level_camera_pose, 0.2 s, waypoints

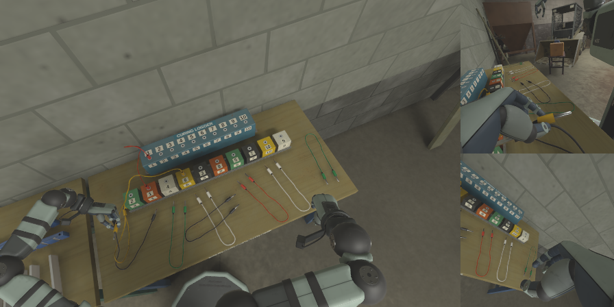R 190 681 162, 0 100 0, 4 0 100, 15, tips 13 20 104, 12 59 106, 5 36 62, -8 34 55. L -498 919 180, 28 75 -61, -92 1 -40, 3, tips 11 -27 104, 14 -49 105, 6 -38 53, -8 -36 47. Base. Camera 1915, -6 89 46, 100 6 0
R547670290500600500504500600015t500500500i500500500m500500500r500500500 L376730295528575439408501460003t500500500i500500500m500500500r500500500 B500500500

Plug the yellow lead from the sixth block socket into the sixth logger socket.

R548670290500600500504500600015t499500501 L376730295528575439408501460000t503486495i501512495m500500501
